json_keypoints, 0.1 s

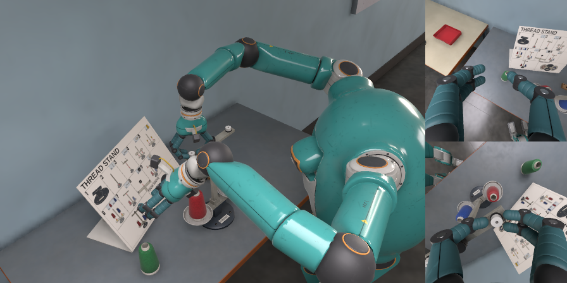R 497 26 346, 6 2 -100, 92 39 7, 22, tips 0 -21 130, 12 19 131, -12 19 131. L 541 299 432, 70 -14 -70, -20 -98 0, 38, tips 0 28 146, 12 -27 146, -12 -27 146. Base. Camera 285 905 1088, 13 -78 -61, -99 -13 -5
{"right": {"points": [489.0, 22.9, 465.4, 477.5, 17.3, 344.2, 516.1, 33.9, 347.1], "thumb": [0.0, -20.6, 129.9], "index": [11.5, 18.8, 130.6], "middle": [-11.5, 18.6, 131.0]}, "left": {"points": [457.4, 315.8, 516.0, 535.6, 270.7, 431.9, 546.8, 327.1, 431.7], "thumb": [0.0, 27.9, 145.6], "index": [11.5, -26.7, 146.1], "middle": [-11.5, -26.7, 146.3]}, "base": [0.0, 0.0, 0.000]}

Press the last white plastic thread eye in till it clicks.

{"right": {"points": [489.4, 23.5, 464.5, 478.6, 18.3, 343.4, 515.7, 34.2, 346.2], "thumb": [0.0, -17.5, 129.9], "index": [11.5, 16.9, 130.5], "middle": [-11.5, 16.2, 130.9]}, "left": {"points": [457.4, 315.9, 515.9, 535.5, 270.7, 431.7, 546.7, 327.1, 431.5], "thumb": [0.0, 27.9, 145.7], "index": [11.5, -27.7, 146.1], "middle": [-11.5, -26.9, 146.4]}, "base": [0.0, -0.1, 0.000]}
